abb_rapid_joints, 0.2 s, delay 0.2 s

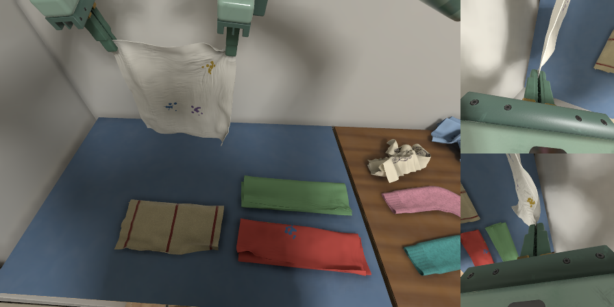R joints 117 11 -83 79 124 -112 18, 574 -2 1104, 32 7 -94, 95 -7 32, 2. L joints 94 36 -48 88 129 -143 4, 594 235 1102, 30 -11 -95, -95 6 -31, 2. Torso joints 265. Base. Head 0 52. Camera 172 0 1292, 62 0 -79, 0 -100 0
T_ROB_R: MoveAbsJ [116.8,10.6,-83.3,78.5,124.2,-111.8,18.2], vmax, fine, tool0;
T_ROB_R: g_MoveTo 2.3;
T_ROB_L: MoveAbsJ [93.8,36.2,-48.5,88.2,128.6,-142.5,4.0], vmax, fine, tool0;
T_ROB_L: g_MoveTo 2.0;
Set_torso [264.7];
Set_base [0.0,0.0,0.0];
Set_head [0.1,52.0];

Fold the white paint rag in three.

T_ROB_R: MoveAbsJ [116.6,10.5,-83.2,78.2,123.9,-111.5,18.2], vmax, fine, tool0;
T_ROB_R: g_MoveTo 4.1;
T_ROB_L: MoveAbsJ [94.8,36.6,-49.7,87.9,128.5,-141.6,3.4], vmax, fine, tool0;
T_ROB_L: g_MoveTo 3.9;
